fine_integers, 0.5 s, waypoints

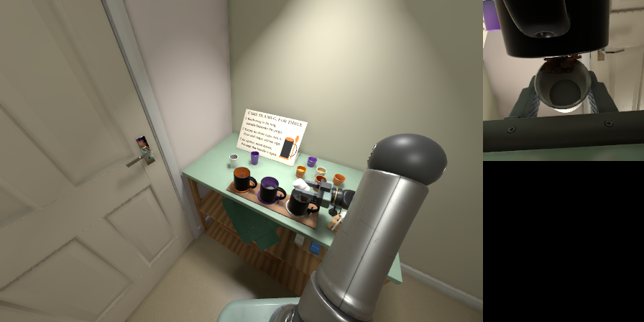R 480 -116 153, 52 84 -13, -85 53 0, 50. Camera 18 148 668, 78 -2 -63, -3 -100 0
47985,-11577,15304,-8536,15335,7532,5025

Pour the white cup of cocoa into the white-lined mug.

47805,-11999,15290,-7943,14190,7890,4033
